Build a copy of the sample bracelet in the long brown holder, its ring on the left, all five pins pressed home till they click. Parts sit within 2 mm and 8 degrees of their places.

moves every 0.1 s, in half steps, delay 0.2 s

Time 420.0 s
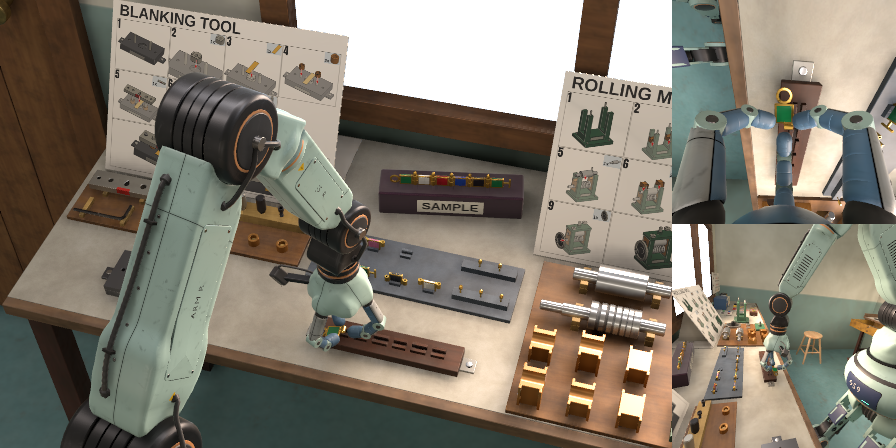C547 R487834508500600500571500571020t500481633i516510633m487508631e459697472

hold
R500500500
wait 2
R501502499500502500500
R503504497500508500500
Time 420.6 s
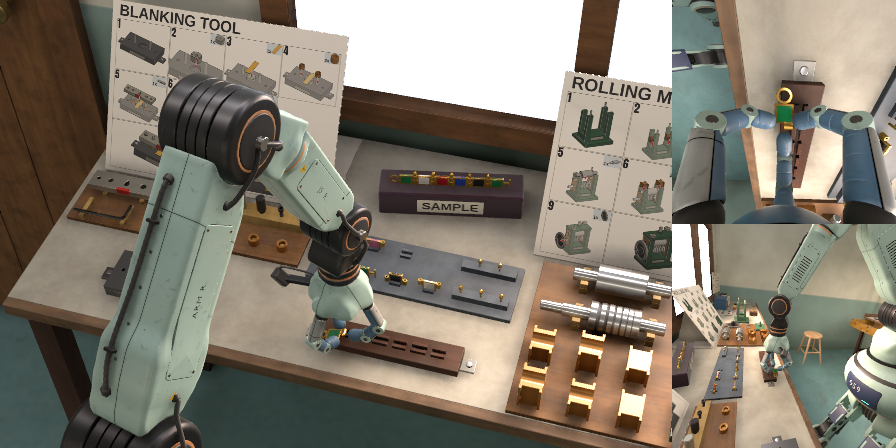C547 R487835508500600500571500570020t500481633i516510633m487508631e459698472

R503508497500508500500
R501510499
R500512500
R500510500
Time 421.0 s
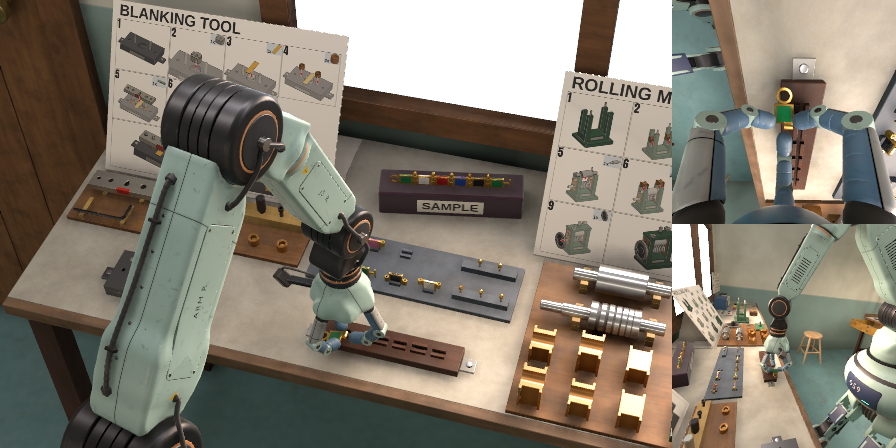C547 R487836507500600500574500567020t500481633i516510633m487508631e460699473

R500506500
R500500500
Rt500503498i498497500
hold
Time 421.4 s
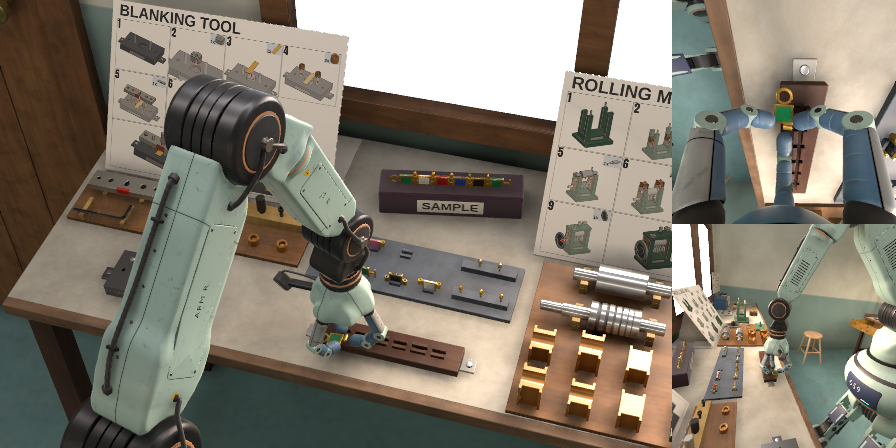C547 R487837507500600500574500567020t500480633i516510632m487508631e461699474

hold
R500500500
hold
hold
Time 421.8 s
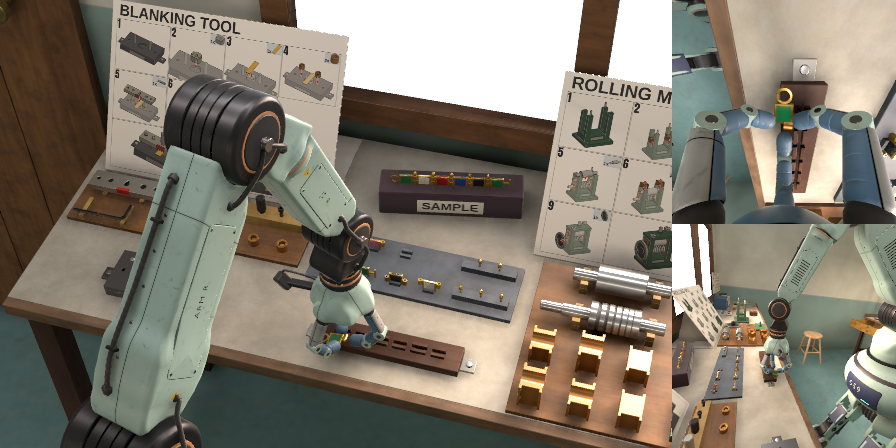C547 R487837507500600500574500568020t500481633i516510633m487508631e461699474

R500500500
R500500500501502499500t500502499i499498499
Rt500501500i500499500
R501500501t500498500i501501500m499501500
